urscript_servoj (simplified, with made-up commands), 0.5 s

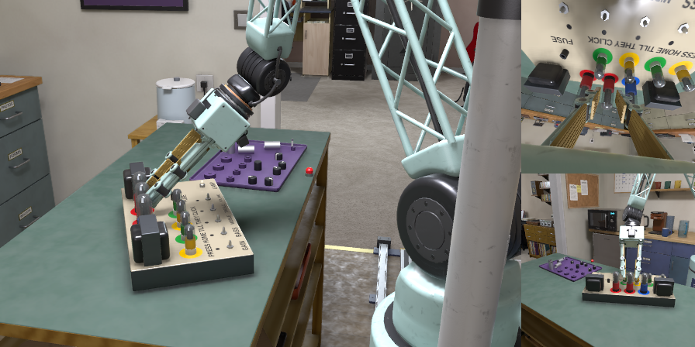R joints 29 29 133 87 43 25, 672 -86 121, 49 52 -70, -73 69 0, 39. Torso joints 101. Base. Camera -98 750 595, 48 -80 -37, -86 -52 -1
servoj([0.4997, 0.5112, 2.3213, 1.5106, 0.7583, 0.4428])
rq_move(198)
set_torso([0.101])
set_base([0.000, 0.000, 0.0000])

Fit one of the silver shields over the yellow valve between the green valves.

servoj([0.5318, 0.4231, 2.1889, 1.1963, 0.7710, 0.7966])
